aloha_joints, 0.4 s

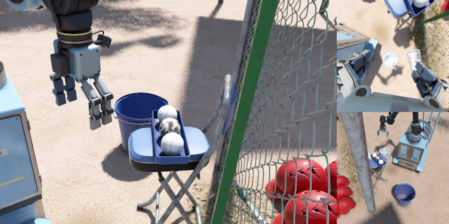R joints 66 13 146 0 90 -78, 446 -424 681, -1 0 -100, 22 -98 0, 118. Camera 276 -949 1021, 52 67 -53, 81 -58 6
[1.148, 0.235, 2.545, 0.005, 1.566, -1.368, 0.98]

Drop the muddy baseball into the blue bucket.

[0.946, 0.303, 2.540, 0.016, 1.564, -1.398, 0.80]
